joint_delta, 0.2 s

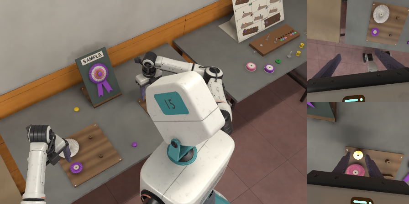R joints 66 56 -65 83 -104 93 41, 506 -388 824, 0 0 -100, -29 -96 0, 56. L joints 108 53 -85 101 -75 107 -130, 439 271 1038, 0 0 -100, 0 -100 0, 128. Torso joints 318. Base. Camera -184 558 2251, 35 -51 -79, -79 -61 4

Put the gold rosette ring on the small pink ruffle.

R490499497496495486497500
